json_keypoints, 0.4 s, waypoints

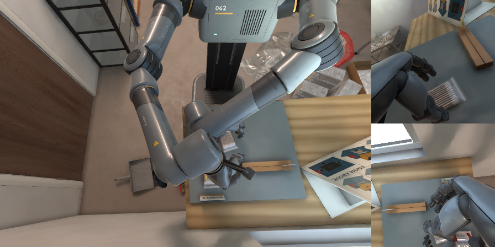R 630 -3 239, -47 61 -63, 68 -21 -71, 26, tips 16 25 123, 25 68 124, 6 68 125, -13 40 67. L 499 -9 61, 17 8 -98, 36 -93 -1, 70, tips 17 -3 124, 27 -90 125, 6 -90 125, -16 -89 121. Base. Camera 713 -107 786, -34 -9 -94, -8 99 -7
{"right": {"points": [686.9, -76.5, 314.7, 614.9, 2.1, 255.0, 646.1, -7.5, 222.5], "thumb": [16.5, 25.4, 123.1], "index": [25.5, 68.1, 124.3], "middle": [5.6, 67.9, 124.7], "ring": [-13.1, 40.4, 66.6]}, "left": {"points": [478.7, -18.4, 178.5, 515.7, -51.1, 60.2, 483.2, 33.0, 61.2], "thumb": [17.1, -3.0, 123.8], "index": [27.5, -89.6, 124.9], "middle": [5.6, -89.6, 124.5], "ring": [-16.4, -89.5, 120.9]}, "base": [0.0, 0.0, 0.000]}

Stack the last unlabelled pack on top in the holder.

{"right": {"points": [686.5, -76.5, 315.0, 614.3, 2.1, 255.4, 645.8, -7.6, 222.6], "thumb": [16.6, 25.3, 123.1], "index": [25.9, 68.6, 124.4], "middle": [5.6, 67.5, 124.7], "ring": [-13.2, 40.4, 66.7]}, "left": {"points": [480.8, -16.9, 149.1, 517.5, -46.9, 31.1, 487.9, 31.9, 31.9], "thumb": [17.1, -7.0, 123.8], "index": [27.3, -85.2, 124.6], "middle": [5.6, -86.3, 124.5], "ring": [-16.7, -87.9, 121.0]}, "base": [-0.1, 0.0, 0.000]}
